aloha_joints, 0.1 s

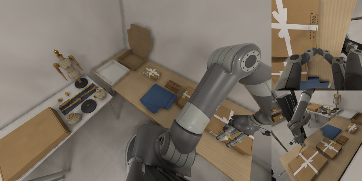R joints 11 44 -65 114 26 68 90, 271 -417 160, -7 4 -100, -89 45 8, 0, tips 0 -11 176, 30 99 175, 0 10 178, -30 95 177. Torso joints 740. Base. Camera 8 172 836, 54 12 -83, 22 -97 0
[0.188, 0.764, -1.142, 1.991, 0.447, 1.182, 1.564, 0.00, 0.000, -0.011, 0.176, 0.030, 0.099, 0.175, 0.000, 0.010, 0.178, -0.030, 0.095, 0.177, 0.740, 0.000, 0.000, 0.000]

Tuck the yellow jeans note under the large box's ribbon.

[0.171, 0.780, -1.123, 2.031, 0.501, 1.133, 1.567, 0.00, 0.000, -0.005, 0.174, 0.030, 0.099, 0.175, 0.000, 0.002, 0.174, -0.030, 0.095, 0.177, 0.740, 0.000, 0.000, 0.000]
